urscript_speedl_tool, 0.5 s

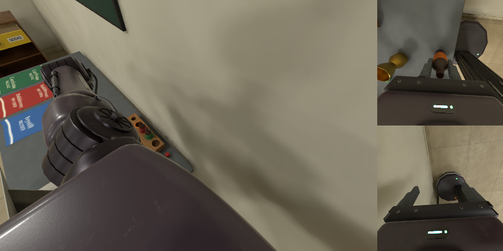R 391 552 -348, 0 100 0, -74 0 -67, 110. L -177 741 164, 0 100 0, 68 0 -73, 37. Base. Head 48 54. Camera 803, 0 81 59, 100 0 0

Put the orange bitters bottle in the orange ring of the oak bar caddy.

speedl(in_tool([0.000, 0.000, 0.000, 0.00, 0.00, 0.00]), a=5) # right
rq_move(0) # right
speedl(in_tool([0.006, -0.010, -0.037, 0.00, 0.00, 0.00]), a=5) # left
rq_move(182) # left
set_base([0.000, 0.000, 0.000])
set_head([0.00, 0.00])
